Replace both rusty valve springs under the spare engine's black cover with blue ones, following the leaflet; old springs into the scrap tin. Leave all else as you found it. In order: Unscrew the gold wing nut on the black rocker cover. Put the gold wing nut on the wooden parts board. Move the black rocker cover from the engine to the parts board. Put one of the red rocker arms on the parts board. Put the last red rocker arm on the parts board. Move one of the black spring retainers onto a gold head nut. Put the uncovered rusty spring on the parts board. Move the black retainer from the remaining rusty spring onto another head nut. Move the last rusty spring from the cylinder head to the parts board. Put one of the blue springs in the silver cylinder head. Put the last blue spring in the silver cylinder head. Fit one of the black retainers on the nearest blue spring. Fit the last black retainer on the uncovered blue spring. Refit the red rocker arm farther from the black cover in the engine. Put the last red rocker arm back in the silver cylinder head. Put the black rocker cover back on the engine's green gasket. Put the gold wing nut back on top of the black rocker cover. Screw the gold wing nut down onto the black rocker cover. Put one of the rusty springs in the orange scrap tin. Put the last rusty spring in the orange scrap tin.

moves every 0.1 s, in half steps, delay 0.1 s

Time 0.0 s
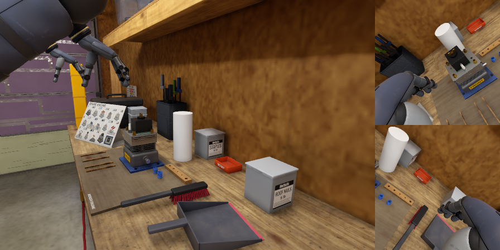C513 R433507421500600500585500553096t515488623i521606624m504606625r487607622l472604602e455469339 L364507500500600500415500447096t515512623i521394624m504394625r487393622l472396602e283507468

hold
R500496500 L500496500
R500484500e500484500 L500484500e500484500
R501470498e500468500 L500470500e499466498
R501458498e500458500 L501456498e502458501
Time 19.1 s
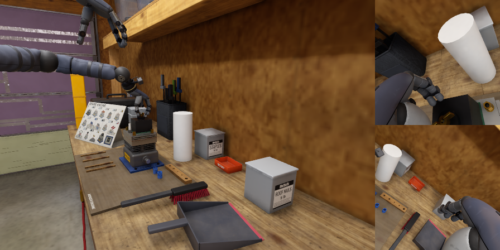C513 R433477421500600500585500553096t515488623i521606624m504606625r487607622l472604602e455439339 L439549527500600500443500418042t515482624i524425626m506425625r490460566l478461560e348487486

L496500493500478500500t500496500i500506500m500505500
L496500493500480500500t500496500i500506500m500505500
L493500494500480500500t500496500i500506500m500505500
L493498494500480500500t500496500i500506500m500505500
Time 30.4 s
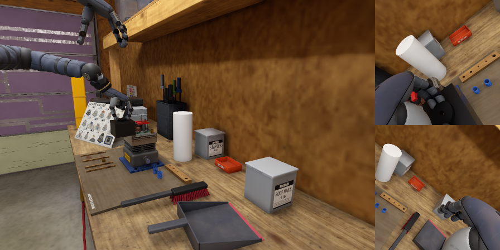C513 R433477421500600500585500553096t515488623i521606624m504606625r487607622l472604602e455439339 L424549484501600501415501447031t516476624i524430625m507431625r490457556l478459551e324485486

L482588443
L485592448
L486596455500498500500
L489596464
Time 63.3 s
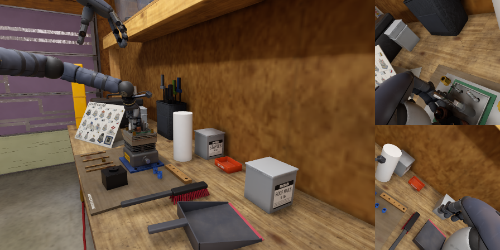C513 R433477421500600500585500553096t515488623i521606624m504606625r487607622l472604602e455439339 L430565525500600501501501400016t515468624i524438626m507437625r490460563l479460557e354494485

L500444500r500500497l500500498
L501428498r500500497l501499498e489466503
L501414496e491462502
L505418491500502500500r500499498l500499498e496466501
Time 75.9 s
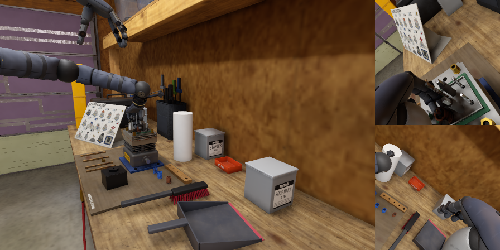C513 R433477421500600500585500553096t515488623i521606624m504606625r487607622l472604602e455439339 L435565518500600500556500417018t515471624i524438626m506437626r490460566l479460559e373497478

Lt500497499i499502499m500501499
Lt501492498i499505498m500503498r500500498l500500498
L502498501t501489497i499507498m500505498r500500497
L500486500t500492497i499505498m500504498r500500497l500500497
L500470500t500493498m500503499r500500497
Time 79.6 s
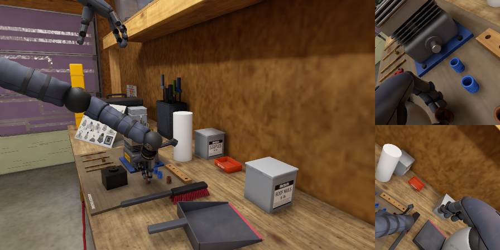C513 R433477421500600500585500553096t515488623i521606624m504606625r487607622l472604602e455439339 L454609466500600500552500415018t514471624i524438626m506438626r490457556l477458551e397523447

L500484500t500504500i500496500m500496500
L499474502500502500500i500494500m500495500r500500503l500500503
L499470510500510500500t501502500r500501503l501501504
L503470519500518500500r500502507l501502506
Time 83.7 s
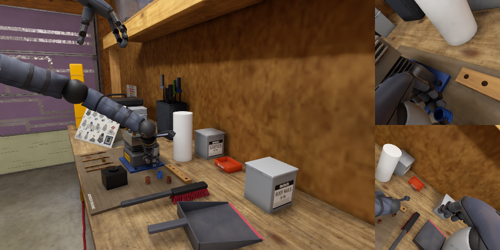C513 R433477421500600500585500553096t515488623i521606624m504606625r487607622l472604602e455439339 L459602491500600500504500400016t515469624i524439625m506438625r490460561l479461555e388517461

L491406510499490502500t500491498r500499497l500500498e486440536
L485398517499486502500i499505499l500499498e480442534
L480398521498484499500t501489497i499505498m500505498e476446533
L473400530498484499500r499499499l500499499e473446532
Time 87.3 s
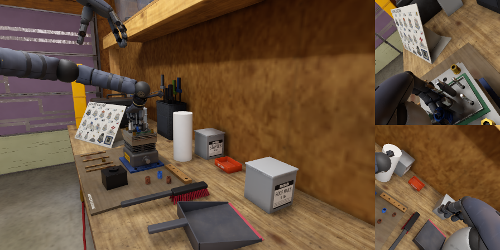C513 R433477421500600500585500553096t515488623i521606624m504606625r487607622l472604602e455439339 L435565518500600500556500417016t515469624i524439626m506438625r489457556l478458551e373497478

Lt500502500i500498500m500498500
L501494502t500503500i500497500m500496500
L499484502t500504500i500496500m500495500e501482502
L500470500i500494500m501494500r500500503l501502503e499476504
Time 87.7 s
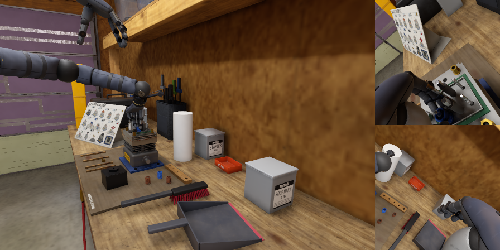C513 R433477421500600500585500553096t515488623i521606624m504606625r487607622l472604602e455439339 L435565519500600500555500417022t515473624i524436625m506435625r489457556l478458551e373497478

L500450500m501495500r500501504l500501503
L501438498r501502507l501502505
L501434496500504500500m499500500r500501504l500501503
L504442493499508502500m500501500r500499503
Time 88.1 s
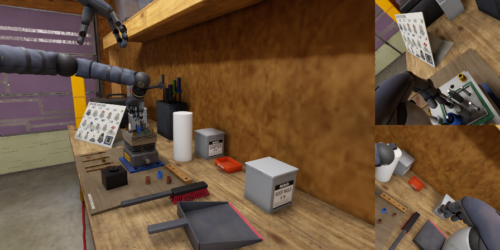C513 R433477421500600500585500553096t515488623i521606624m504606625r487607622l472604602e455439339 L435554518500600500555500417030t515475624i524431625m507430625r490459562l478460555e372491479

L513464483500512500500r500500502l500500502
L526490468498516499500r500500502
L536522454500520500500
L545546442500522500500r500500501l501500502
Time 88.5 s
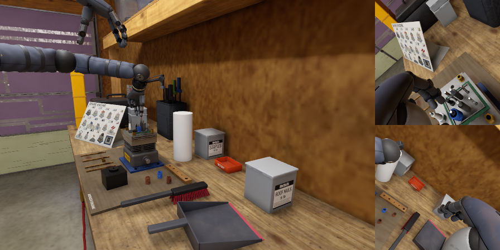C513 R433477421500600500585500553096t515488623i521606624m504606625r487607622l472604602e455439339 L440549512500600500544500410029t515475624i524431625m507431625r490459564l478460558e372489479

L548564439500522500500r500501501e536526483
L550572439500520500500e537526477
L548578440500518500500r500501501
L545582442500518500500
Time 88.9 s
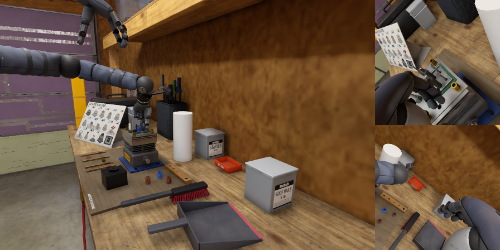C513 R433477421500600500585500553096t515488623i521606624m504606625r487607622l472604602e455439339 L451564499500600500530500405029t515475624i524431625m507431625r490460566l479461559e380495474

L543584443500518500500
L540584447500516500500
L539586449501516498500
L536588452501518498500e535546458
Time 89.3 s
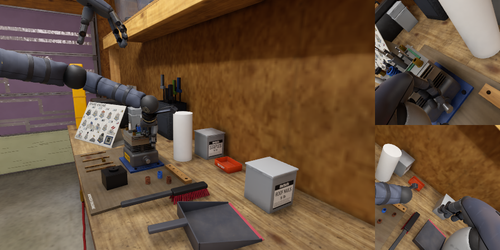C513 R433477421500600500585500553096t515488623i521606624m504606625r487607622l472604602e455439339 L458580489499600500520500402029t515475624i524431625m507431625r490460566l479461560e386503468

L532586459500518500500e534544453
L526578466500516500500e527544456
L517562478501514498500e515536469
L507544489501512498500
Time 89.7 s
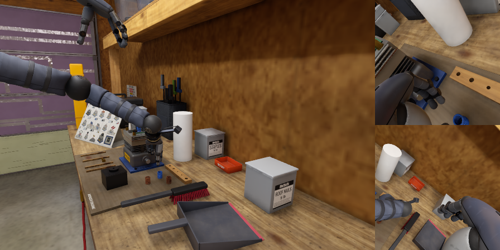C513 R433477421500600500585500553096t515488623i521606624m504606625r487607622l472604602e455439339 L465598480499600500507500400029t515475624i524431625m507431625r490460566l479461560e393513458

L503522497
hold
hold
hold
L502512501
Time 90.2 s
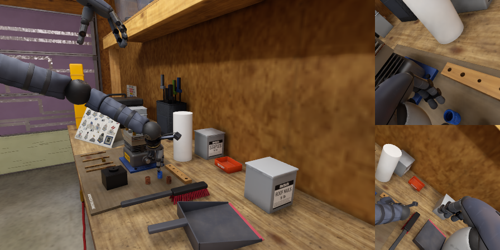C513 R433477421500600500585500553096t515488623i521606624m504606625r487607622l472604602e455439339 L465602479500600500503500400029t515475624i524431625m507431625r490460566l479461560e394517455

L504526499
L502532499
L501528498
L500518500
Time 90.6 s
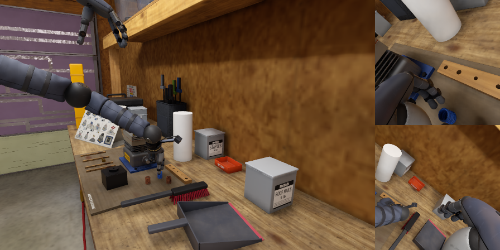C513 R433477421500600500585500553096t515488623i521606624m504606625r487607622l472604602e455439339 L466607479500600500503500400029t515475624i524431625m507431625r490460566l479461560e395520452

L500506500
hold
hold
Lt500496500i500505500m500504500
Lt500495500m500505500
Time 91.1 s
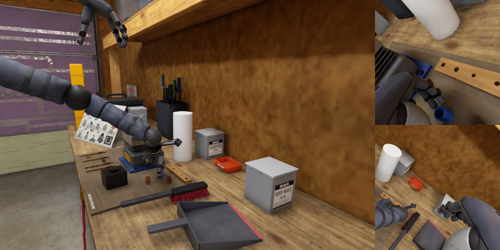C513 R433477421500600500585500553096t515488623i521606624m504606625r487607622l472604602e455439339 L466609479500600500503500400029t515475624i524431625m507431625r490460566l479461560e396522450

Li500506500m500505500
Lt500496500i500506500m500505500
Lt500496500i500506500m500505500
Lt500501500i499502500m500501500
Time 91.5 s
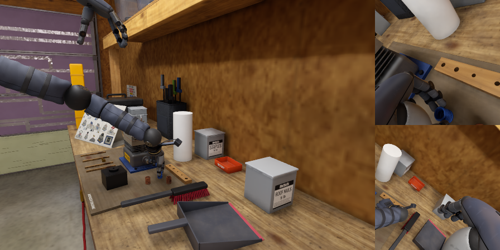C513 R433477421500600500585500553096t515488623i521606624m504606625r487607622l472604602e455439339 L466609479500600500503500400019t515471624i524437626m507436625r490460566l479461560e396522450

Lt500496499i499502499m500501499r500500499
Lt501490497i499504498m499503498r500500497l500500498
L501498498t501487496i499505498m499505498
L500486500t501489497r500500497l501500497
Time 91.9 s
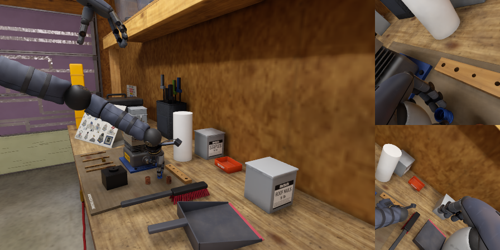C513 R433477421500600500585500553096t515488623i521606624m504606625r487607622l472604602e455439339 L466609479500600500503500400017t515470624i524439626m506438625r490460565l479461559e396522450

L499472502t501489497i499506498m500506498r500500497
L497454503r500500497l501499498
L495438505r500500497l500500498
L487422517e475446551
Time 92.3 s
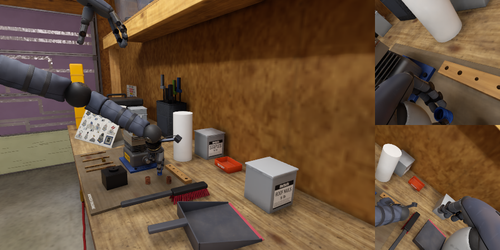C513 R433477421500600500585500553096t515488623i521606624m504606625r487607622l472604602e455439339 L466604479500600500503500400016t515469624i524439625m506438625r490460561l479460556e394518454

L480412528r500499497l500500498e472438555
L471408538e459438557
L465408542r500499498l500499498e452442555
L463410546e449446550
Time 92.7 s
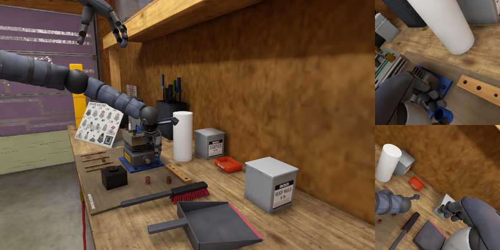C513 R433477421500600500585500553096t515488623i521606624m504606625r487607622l472604602e455439339 L462586485500600500503500400015t515469624i524439625m506438625r490460558l479460553e388506466

L461414550e448448544
L461416551499502502500r500499499l500499499
L458418553
L456420554
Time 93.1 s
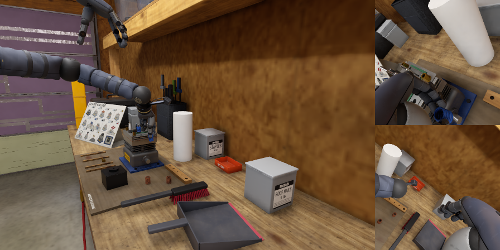C513 R433477421500600500585500553096t515488623i521606624m504606625r487607622l472604602e455439339 L454567495500600500502500400015t515469624i524439625m506438625r490459557l478459552e377495476

L455424558t500490498r499498499
L452428561500500500500e444460522
L451432563
L449440565
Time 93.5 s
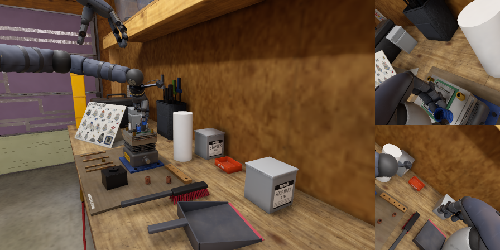C513 R433477421500600500585500553096t515488623i521606624m504606625r487607622l472604602e455439339 L444550508500600500502500400016t515469624i524440625m506438625r490457556l478458551e365487482

L449454563
L456478554
L467504543500502500500
L480536528
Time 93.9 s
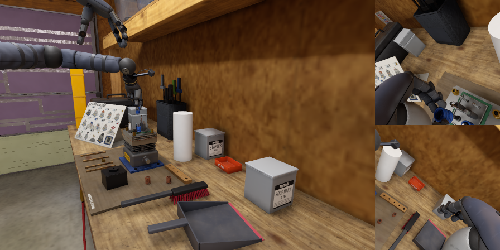C513 R433477421500600500585500553096t515488623i521606624m504606625r487607622l472604602e455439339 L434541521500600500502500400016t515469624i524440625m506438625r490457556l478458551e354483485

L489554516t500489497i499505499e498516501
L494554507
L499540502
L501520498
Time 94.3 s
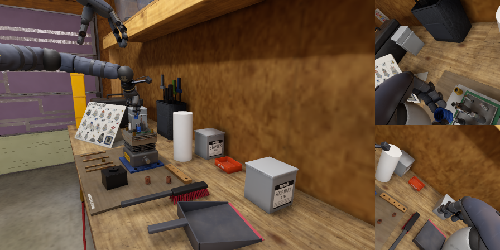C513 R433477421500600500585500553096t515488623i521606624m504606625r487607622l472604602e455439339 L431550526500600500501500400016t515469624i524440625m506438625r490457556l478458551e352486486

L499506498
hold
hold
L500514500
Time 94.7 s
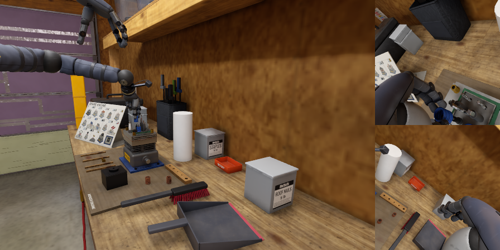C513 R433477421500600500585500553096t515488623i521606624m504606625r487607622l472604602e455439339 L430553525500600500501500400016t514469624i524440626m506438625r490457556l478458551e352488486

L502530501
L502540501
L502542501
L501540498
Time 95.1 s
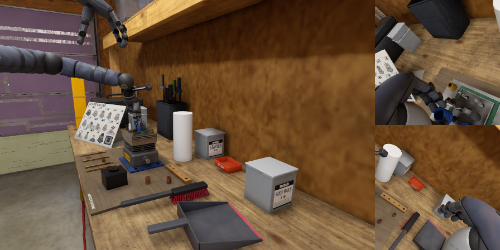C513 R433477421500600500585500553096t515488623i521606624m504606625r487607622l472604602e455439339 L431558526500600500501500400016t514469624i524440626m506438625r490457556l478458551e353490485

L501532498
L501518498
hold
hold
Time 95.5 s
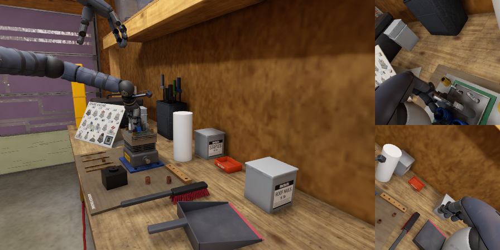C513 R433477421500600500585500553096t515488623i521606624m504606625r487607622l472604602e455439339 L431565526500600500501500400016t514469624i524440626m506438625r490457556l478458551e355493485

hold
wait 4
L502498499t500494498i500503499m500503499
L502496499t500501500i500501500m500501500
Lt500501500i500498500m500498500
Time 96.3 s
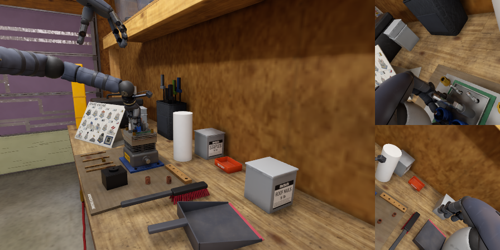C513 R433477421500600500585500553096t515488623i521606624m504606625r487607622l472604602e455439339 L431565526500600500501500400016t514470624i524439626m506438625r490457556l478458551e355493485

L501494498t500502500i500497500m500497500
L501484498t500503500i500496500m500496500
L500472500t500505500i500492500m500495500r500501502l500500501e499480502
L501462496500492500500t501503500i500493500r501503503l500500503e500476500
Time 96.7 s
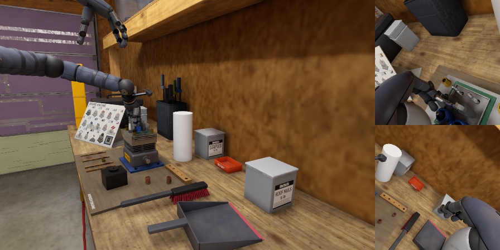C513 R433477421500600500585500553096t515488623i521606624m504606625r487607622l472604602e455439339 L431563525500600500501500400023t514473625i524436626m506434626r490457556l478458551e354493485

L501458488500484500500i500494500r500501505l501502505
L503458474500476500500i500499500r500501503l500501503
L504462464500470500500i500501500r500499504l501502504
L505474454499468502500r500499504
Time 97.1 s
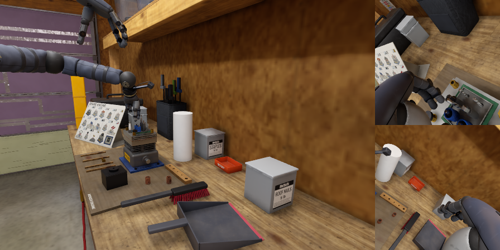C513 R433477421500600500585500553096t515488623i521606624m504606625r487607622l472604602e455439339 L431554522501600500515500401030t515475624i524430626m506431625r490459561l478460556e355489485

L505486445499468502500i500501500l501501503
L505502443499468502500r500500502
L506518448500468500500r500501501
L503532457500470500500r500501501
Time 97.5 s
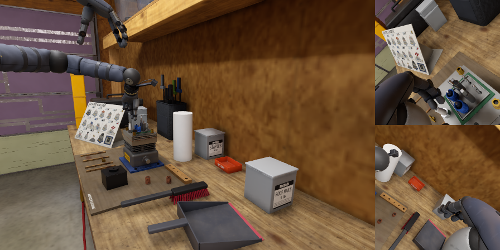C513 R433477421500600500585500553096t515488623i521606624m504606625r487607622l472604602e455439339 L432552510500600500538500407030t515475624i524431626m506431625r490458565l479461559e361488483

L503540468499472502500
L501538482499480502500r500501501e528516489
L500532492500488500500e519510493
L501516498
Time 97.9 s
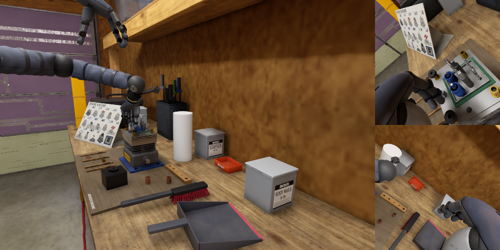C513 R433477421500600500585500553096t515488623i521606624m504606625r487607622l472604602e455439339 L432560505500600500554501416030t515475624i524431626m506431625r490460566l479461559e368492481

L501504498498498499500
hold
L498500499500500500500
hold
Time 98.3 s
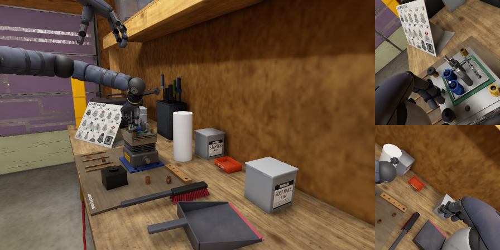C513 R433477421500600500585500553096t515488623i521606624m504606625r487607622l472604602e455439339 L433561504500600500555500417030t515475624i524431626m506431625r490460566l479461559e369493480

L500502500t500499500i500501500m500501500
L504510499
L508518500
L506522500
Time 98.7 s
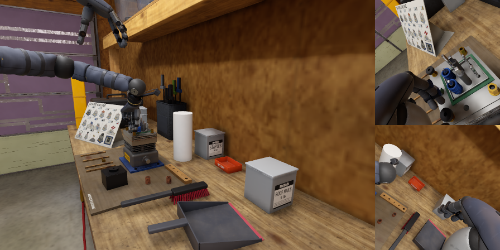C513 R433477421500600500585500553096t515488623i521606624m504606625r487607622l472604602e455439339 L433563504500600500555500417028t515475624i524432626m506432625r490460566l479461559e369493480

L502520501
L500514500
hold
hold
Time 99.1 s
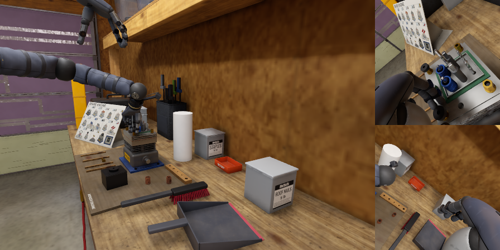C513 R433477421500600500585500553096t515488623i521606624m504606625r487607622l472604602e455439339 L434567505500600500555500417028t515474624i524432626m506432625r490460566l479461559e370496479

hold
Lt500495500i500506500m500505500
hold
Lt500495500i500506500m500505500
Lt500496500i500506500m500501500
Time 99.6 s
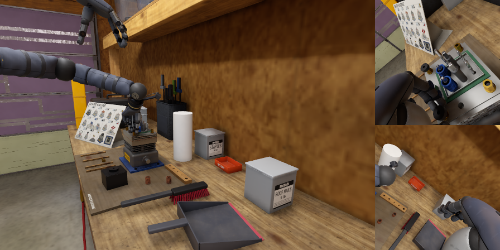C513 R433477421500600500585500553096t515488623i521606624m504606625r487607622l472604602e455439339 L434567504500600500555500417020t515471625i524436626m506435626r490460566l479461559e370496479

Lt500495500i500506500
Lt500497499i500502499m500503499
L501500498t501492497i499504498m500506498r500500498l500500499
Lt501492497r500500497l501500497
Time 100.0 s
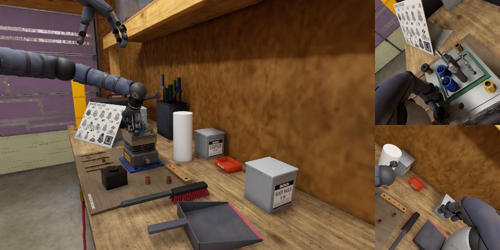C513 R433477421500600500585500553096t515488623i521606624m504606625r487607622l472604602e455439339 L434566505500600500555500417016t515469625i524440626m506436626r490460566l479461559e370496479

L501492498t502491497i499505498m500506497r500500497
L501478498t501491497i499506498m500507497r500500497l501499497
L501464504t501490497r500500497
L502458515t501489497m500505498r500500497l500500498
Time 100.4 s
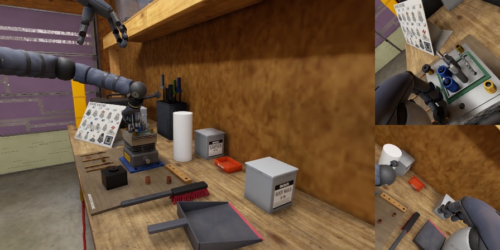C513 R433477421500600500585500553096t515488623i521606624m504606625r487607622l472604602e455439339 L434564504500600500555500417015t515468624i524440625m506437625r490460562l479461556e370495479

L503458534r500500497l500500498
L504464553l500500498
L505480557t501488497m499506498r500499497l500499498
L506498547l500499498
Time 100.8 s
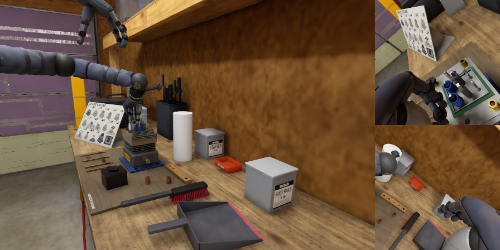C513 R433477421500600500585500553096t515488623i521606624m504606625r487607622l472604602e455439339 L434556511500600500555500417014t515468624i524440625m507437625r490460559l479460553e370492480

L505514528t501487496i498506498
L501524511i498507498r499499499l500499499
L499524502m500507498e505502497
Lt502487496r500498499e502500499
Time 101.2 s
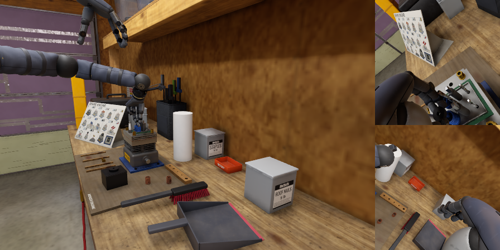C513 R433477421500600500585500553096t515488623i521606624m504606625r487607622l472604602e455439339 L435558518500600500555500417014t515468624i524440625m506437625r490459557l478459551e372493478

Lt502486496i499508497m500508497
hold
Lm500507497
hold
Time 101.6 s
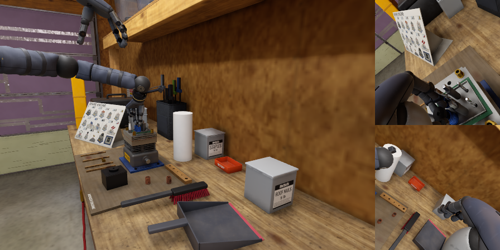C513 R433477421500600500585500553096t515488623i521606624m504606625r487607622l472604602e455439339 L435560518500600500555500417014t516468624i524440625m506438625r490457556l478459551e373493478

hold
L498502499
L498504501
L499506502
L499506502
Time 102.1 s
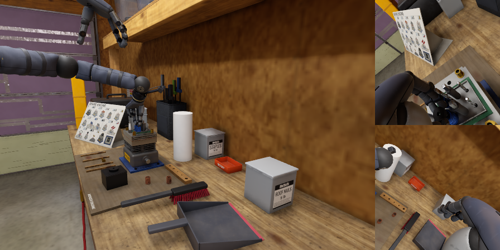C513 R433477421500600500585500553096t515488623i521606624m504606625r487607622l472604602e455439339 L435560518500600500555500417014t516468624i524440625m506438625r490457556l478459551e372493478

L500508500
L500506500
hold
hold
